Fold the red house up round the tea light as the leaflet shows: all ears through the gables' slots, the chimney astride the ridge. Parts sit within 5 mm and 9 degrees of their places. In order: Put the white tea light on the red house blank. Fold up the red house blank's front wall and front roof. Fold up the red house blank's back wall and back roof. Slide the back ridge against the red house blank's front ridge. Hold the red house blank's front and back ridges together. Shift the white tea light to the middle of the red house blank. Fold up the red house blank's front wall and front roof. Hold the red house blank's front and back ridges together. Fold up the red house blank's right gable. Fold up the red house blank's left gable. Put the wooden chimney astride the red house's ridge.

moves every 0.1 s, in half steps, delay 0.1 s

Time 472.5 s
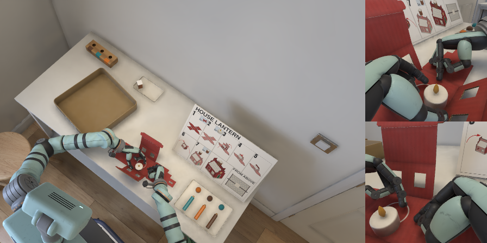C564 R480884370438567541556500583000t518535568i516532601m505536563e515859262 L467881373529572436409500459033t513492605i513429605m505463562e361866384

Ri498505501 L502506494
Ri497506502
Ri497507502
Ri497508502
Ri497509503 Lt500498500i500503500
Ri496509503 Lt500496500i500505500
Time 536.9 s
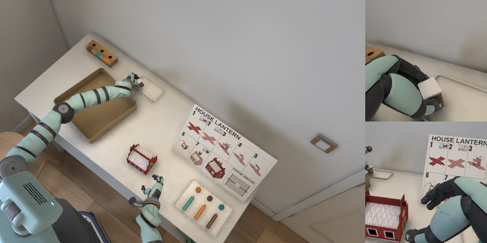C564 R482838342459574553573491568046t513510604i518568605m503569605e492803228 L462874482549586517534500406019t513477604i517446605m503445605e387823410

L497408490500502500500e491456508
L498410474500506500500e480456510
L501416454500512500500
L502434431500516500500
L504450415499522502500
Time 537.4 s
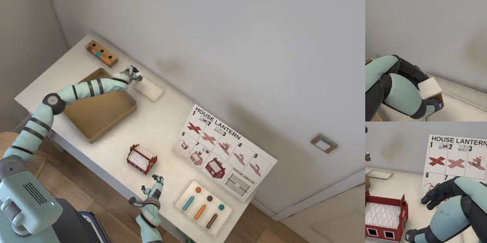C564 R482838342459574553573491568046t513510604i518568605m503569605e491802228 L462852477549586515530500404019t513477604i517446605m503445605e380809413

L508462401497526501500
L509470393498526499500
L507474391498528499500
L506476388497528501500e483480501
L508480389497528501500e490482499
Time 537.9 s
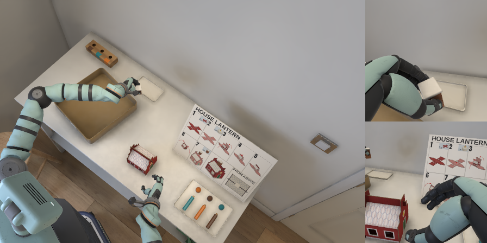C564 R482838342459574553573491568046t513510604i518568605m503569605e492803228 L464842450552586504507501400019t513477604i517446605m503445605e368803416

L509486387498530499500e496488499
L509490387498530499500
L509492387497528501500
L509494387497528501500
L509500387500530500500
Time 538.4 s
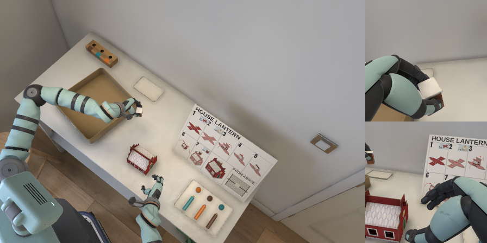C564 R482838342459574553573491568046t513510604i518568605m503569605e492803228 L467839419551586491481500402019t513477604i517446605m503445605e367798416

L508504389498530499500
L509506393497528501500
L509508399498526499500
L506508407498524499500
L505508423500518500500e530502491
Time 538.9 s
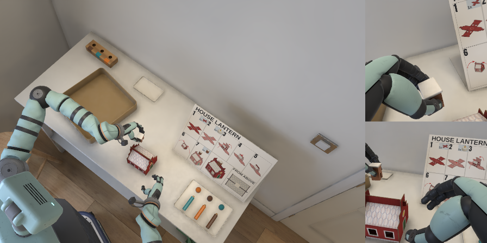C564 R482838342459574553573491568046t513510604i518568605m503569605e492803228 L470840390547586478456500410019t513477604i517446605m503445605e373799414

L503506440500514500500e526500492
L501504458498510499500
L500502475498508499500
L499498489
hold
